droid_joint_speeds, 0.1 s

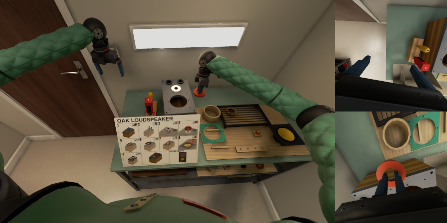R joints 62 34 -69 99 68 -98 -37, 787 -106 214, 0 0 -100, -99 -11 0, 18. L joints 72 65 -68 113 85 -97 46, 705 392 355, 0 0 -100, 0 -100 0, 110. Torso joints 827. Base. Camera 141 13 780, 62 8 -78, 13 -99 0

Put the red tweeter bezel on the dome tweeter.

[0.13, -0.39, -0.03, -0.29, -0.01, -0.08, -0.09, 0.75, 0.00, 0.00, 0.00, 0.00, 0.00, 0.00, 0.00, 0.00, 0.000, 0.000, 0.000, 0.00]
